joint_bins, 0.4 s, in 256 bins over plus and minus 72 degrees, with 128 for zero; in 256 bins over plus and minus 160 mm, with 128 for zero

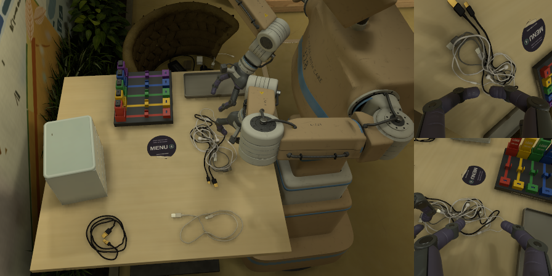R joints 110 -3 -113 137 -84 -33 -48, 353 -100 130, 57 11 -81, 19 -98 0, 59, tips 0 -38 146, 0 38 146. L joints 97 4 -105 117 -68 -23 -12, 336 22 83, 28 -24 -93, 79 -49 37, 13, tips 0 17 130, 0 -12 130. Torso joints 446. Base. Camera 510 737 1124, -8 -57 -82, -99 13 1

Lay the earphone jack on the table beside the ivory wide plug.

128 128 128 128 128 128 128 121 128 128 128 128 128 128 119 128 133 117 127 134 166 23 128 128 128 128 127 128 128 128 128 128
